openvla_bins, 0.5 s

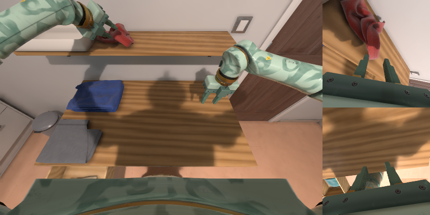R 212 -30 516, -9 57 81, 100 4 9, 45. L -219 -334 508, 31 -26 92, 74 -54 -40, 37. Base. Head 0 54. Camera 1474, 0 -58 -81

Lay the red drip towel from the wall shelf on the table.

128 128 128 128 128 128 103 119 130 144 122 165 78 80 128 128 128 128 128
